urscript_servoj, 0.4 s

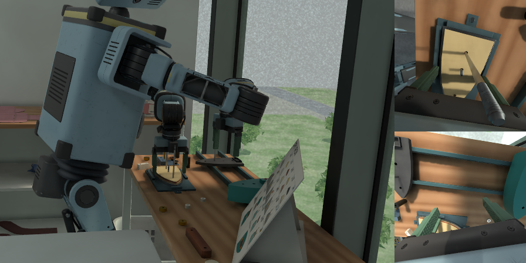R joints 82 37 -83 112 73 -91 -115, 403 -141 934, 0 0 -100, 15 -99 0, 101. L joints 76 8 -104 113 59 -86 7, 241 -28 838, 1 1 -100, 98 -21 1, 98. Torso joints 497. Base. Camera -567 -1698 1394, 47 86 -21, 88 -47 6
servoj([1.4383, 0.6461, -1.4501, 1.9560, 1.2755, -1.5850, -2.0044]) # right
rq_move(20) # right
servoj([1.3272, 0.1330, -1.8072, 1.9694, 1.0256, -1.5059, 0.1290]) # left
rq_move(28) # left
set_torso([0.497])
set_base([0.000, 0.000, 0.0000])

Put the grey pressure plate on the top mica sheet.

servoj([1.4620, 0.4306, -1.4349, 1.7512, 1.2777, -1.6167, -1.8798]) # right
servoj([1.4011, 0.2065, -1.7254, 2.1221, 1.1199, -1.5870, 0.2341]) # left
rq_move(91) # left
